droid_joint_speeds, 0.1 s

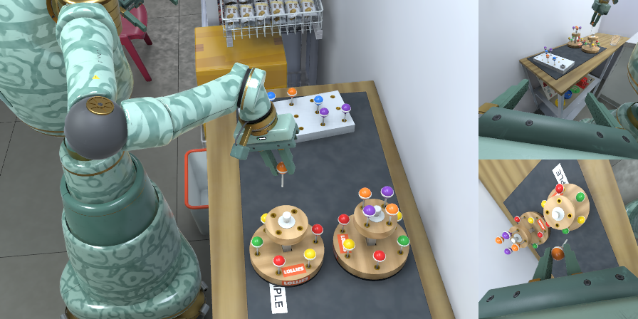R joints 88 116 -105 128 84 -76 -2, 246 -549 227, 23 -23 -95, -65 69 -32, 23. L joints 5 65 -42 124 124 -27 96, 315 133 199, 27 -90 -35, -96 -20 -22, 110. Torso joints 453. Base. Camera -205 -1184 1095, 33 59 -73, 84 -54 -6

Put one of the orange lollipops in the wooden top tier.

[0.20, 0.51, 0.01, -0.28, 0.26, 0.02, -0.59, 0.83, 0.02, 0.04, -0.01, 0.05, -0.03, 0.03, 0.04, 0.00, -0.014, 0.000, 0.000, 0.00]
